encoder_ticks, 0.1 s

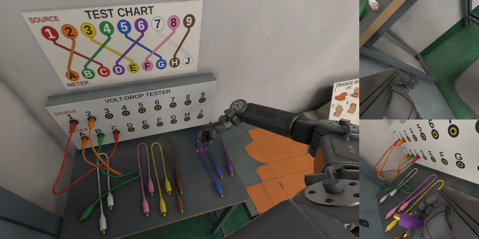R joints 35 63 -57 78 133 -68 -13, 416 -272 1026, -59 68 -43, 81 49 -33, 14, tips 13 26 104, 20 52 105, 5 53 104, -9 36 47, -18 35 43. L joints -52 5 0 114 0 -45 0, 123 222 793, -34 7 -94, -94 4 34, 81, tips 13 10 103, 18 -89 104, 3 -90 105, -11 -90 102, -24 -88 86. Torso joints 905. Base. Head -26 47. Camera 123 -36 1575, 61 -30 -73, -43 -90 0
2441,2766,1402,2937,3565,1271,1905,14,13,26,104,20,52,105,5,53,104,-9,36,47,-18,35,43,1459,2102,2047,3348,2049,1531,2052,81,13,10,103,18,-89,104,3,-90,105,-11,-90,102,-24,-88,86,905,0,0,2048,1755,2583

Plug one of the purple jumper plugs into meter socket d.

2460,2787,1393,3017,3597,1367,2174,0,16,50,94,18,41,101,5,41,99,-9,36,47,-18,35,43,1459,2102,2047,3348,2049,1531,2052,81,13,10,103,18,-89,104,3,-90,105,-11,-90,102,-24,-88,86,905,0,0,2048,1756,2582
